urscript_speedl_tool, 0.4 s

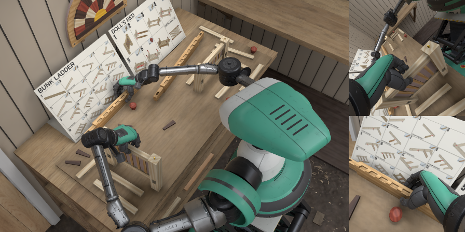R -252 1265 999, -31 92 -23, -88 -18 45, 38, tips 15 20 124, 21 73 126, 4 74 125, -12 74 122, -28 76 109. L -162 1096 625, 3 100 4, -72 4 -70, 12, tips 17 -33 124, 21 -61 126, 3 -57 125, -12 -54 122, -28 -54 109. Base. Camera 1320, 0 82 58, 100 0 0

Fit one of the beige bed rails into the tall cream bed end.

speedl(in_tool([-0.002, -0.001, 0.006, 0.00, 0.00, 0.00]), a=5) # right
rq_move(170) # right
set_thumb([0.000, 0.012, 0.000]) # right
set_index([0.000, -0.015, 0.000]) # right
set_middle([0.000, -0.015, 0.000]) # right
set_ring([0.000, -0.012, 0.000]) # right
set_little([0.000, -0.013, 0.000]) # right
speedl(in_tool([0.000, 0.000, 0.000, 0.00, 0.00, 0.00]), a=5) # left
rq_move(255) # left
set_thumb([0.000, 0.000, 0.000]) # left
set_index([0.000, 0.000, 0.000]) # left
set_middle([0.000, 0.000, 0.000]) # left
set_ring([0.000, 0.000, 0.000]) # left
set_little([0.000, 0.000, 0.000]) # left
set_base([0.000, 0.000, 0.000])
